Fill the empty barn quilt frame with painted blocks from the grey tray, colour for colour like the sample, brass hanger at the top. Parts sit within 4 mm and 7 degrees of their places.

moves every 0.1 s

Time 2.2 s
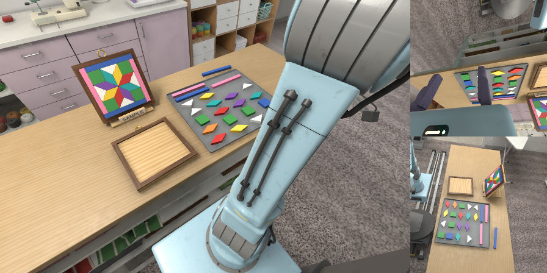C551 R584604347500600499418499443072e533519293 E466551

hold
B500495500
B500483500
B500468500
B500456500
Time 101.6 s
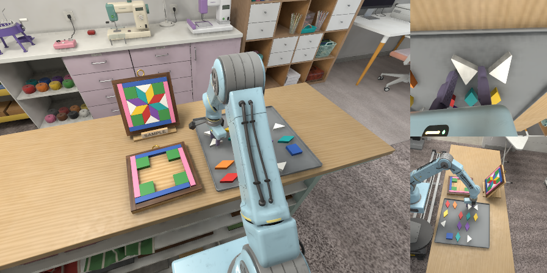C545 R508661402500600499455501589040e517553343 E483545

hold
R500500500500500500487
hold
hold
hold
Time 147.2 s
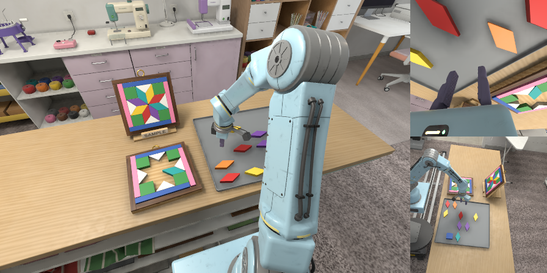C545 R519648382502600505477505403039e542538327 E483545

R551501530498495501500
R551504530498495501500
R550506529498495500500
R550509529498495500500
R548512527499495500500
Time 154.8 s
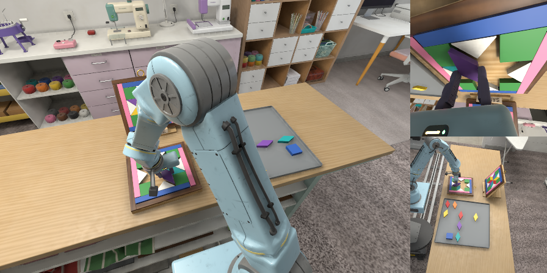C545 R461653346510598518407516466033e495536308 E483545

R500504500
R500503499
R499501498
R499500498
R499500498
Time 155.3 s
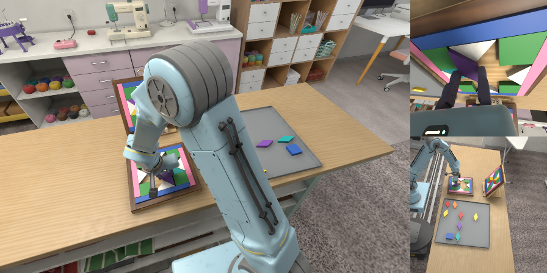C545 R461654345510598518407516466033e494537308 E483545

hold
hold
hold
R500500500498500500500
R501501500496500500500
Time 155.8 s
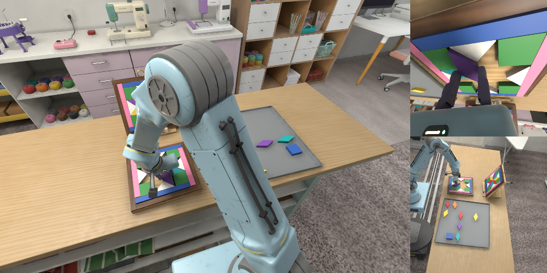C545 R461654345510598516407515465033e495537308 E483545

R501502500493501500500
R501501500492501500500
R500501501493500500500
R501501500494500500500
R501502501495500500500
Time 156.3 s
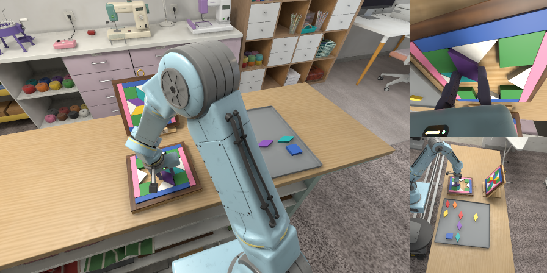C545 R461655345510599504407511465033e498538315 E483545

R500504501
R501505501
R501504501
hold
hold
hold
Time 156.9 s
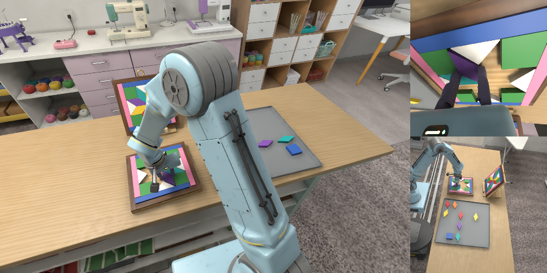C545 R461656346510599503407510464033e497540317 E483545

R500500500500500499510
R500500500500500499506
hold
hold
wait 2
R499495500
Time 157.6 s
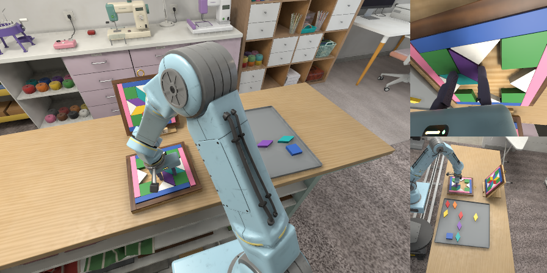C545 R461656346511599503407511464039e497540317 E483545

R499489499
R504487500500503501500
R510488501500506501500
R524491502500513501500
R538493504500520502500
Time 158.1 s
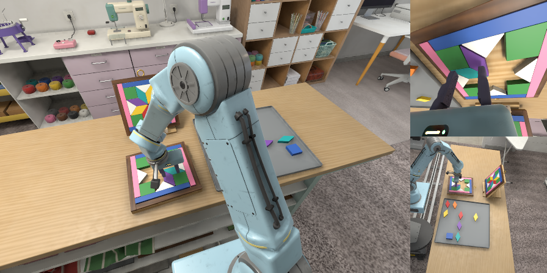C545 R467651346510599502404510475039e503536314 E483545

R550495506499527503500
R557498507499531503500
R561502507500533503500
R561505507501533503500
R559508507501532503500
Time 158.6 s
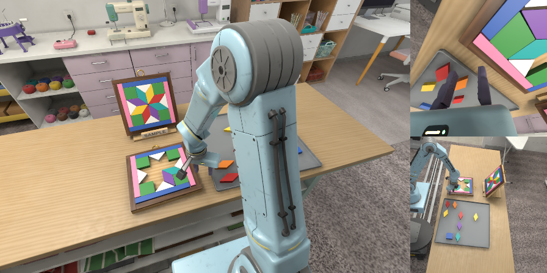C545 R497650350504600498405504532039e518530312 E483545

R555509506501530503500
R545509505501524502500
R534508504501518501500
R519506503501510500500
R509504502501505500500
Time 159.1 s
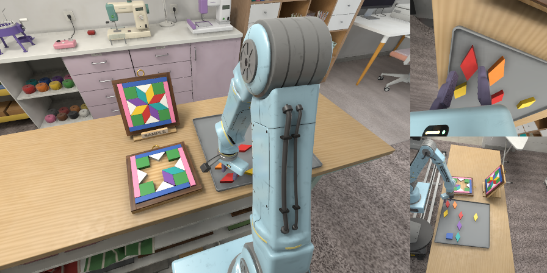C545 R519655353499600499425500566039e527531315 E483545

hold
R500501500
hold
hold
hold
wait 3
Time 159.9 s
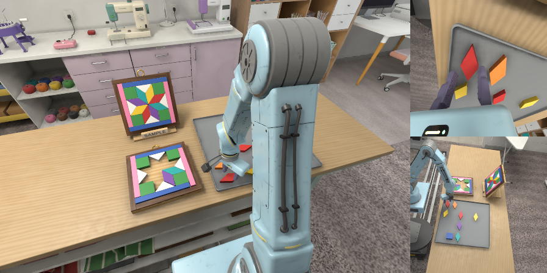C545 R519655353500600499426500568039e527531316 E483545

R501505500
R501510500
R500512500
R500510500500500499500
R500506500
